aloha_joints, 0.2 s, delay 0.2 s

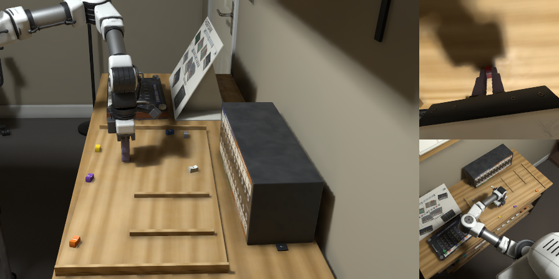R joints -37 101 107 113 86 71 -87, 671 -129 825, -1 1 -100, 23 -97 -1, 12. Torso joints 627. Base. Camera 874 -1287 1462, 2 89 -45, 100 0 5
[-0.644, 1.765, 1.862, 1.975, 1.496, 1.236, -1.521, 0.11, 0.627, 0.000, 0.000, 0.000]

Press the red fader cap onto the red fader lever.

[-0.713, 1.847, 1.736, 2.006, 1.380, 1.316, -1.478, 0.00, 0.627, 0.000, 0.000, 0.000]
